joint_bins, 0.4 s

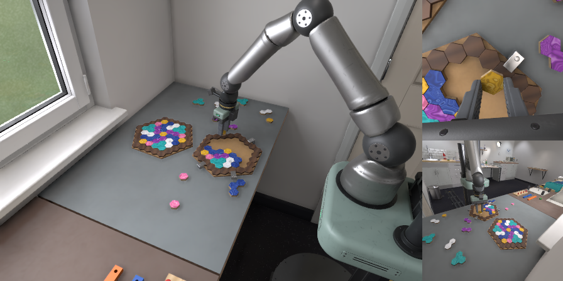R joints 25 44 6 101 -7 31 0, 555 -191 56, 9 -2 -100, -26 -97 0, 28. Torso joints 530. Base. Camera 241 709 748, 30 -73 -62, -92 -40 3

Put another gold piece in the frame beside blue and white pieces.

117 100 131 191 119 95 125 46 127 128 128 128
